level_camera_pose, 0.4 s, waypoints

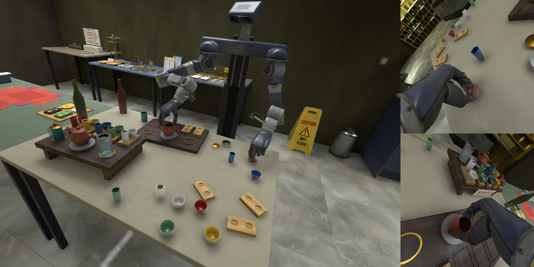R -132 453 876, -1 100 0, -88 -1 -48, 37, tips 15 19 124, 24 71 126, 6 72 125, -10 43 56, -22 42 50. L 317 526 743, 0 100 0, 63 0 78, 11, tips 15 -31 125, 24 -57 126, 6 -56 126, -10 -40 66, -22 -39 60. Base. Camera 560, 4 49 87, 100 -9 0
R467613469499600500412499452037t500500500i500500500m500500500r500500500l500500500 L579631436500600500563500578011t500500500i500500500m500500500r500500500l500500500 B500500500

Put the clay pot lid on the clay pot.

R467613469499600500412499452023t501515497i499493498m500493498 L579633436500600500563500578000t500492498i499506498m500505498r500500499l501500499
